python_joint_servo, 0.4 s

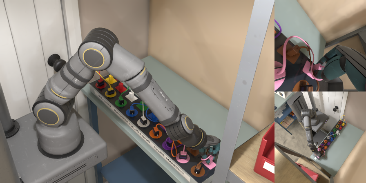R joints 48 27 -4 113 -90 -21 53, 404 -338 924, 4 -20 -98, 98 -17 8, 3, tips 9 29 103, 13 51 106, 5 38 53. Torso joints 583. Base. Camera -251 -778 1838, 48 59 -65, 78 -62 1
arm.servo_j([0.838, 0.479, -0.077, 1.976, -1.572, -0.362, 0.923])
arm.gripper.move(0.003)
arm.move_thumb(0.009, 0.029, 0.103)
arm.move_index(0.013, 0.051, 0.106)
arm.move_middle(0.005, 0.038, 0.053)
torso.move(0.583)
base.move(0.000, 0.000, 0.000)

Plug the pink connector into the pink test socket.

arm.servo_j([0.839, 0.495, -0.083, 1.966, -1.609, -0.380, 0.969])
arm.gripper.move(0.000)
arm.move_thumb(0.015, 0.048, 0.097)
arm.move_index(0.017, 0.029, 0.096)
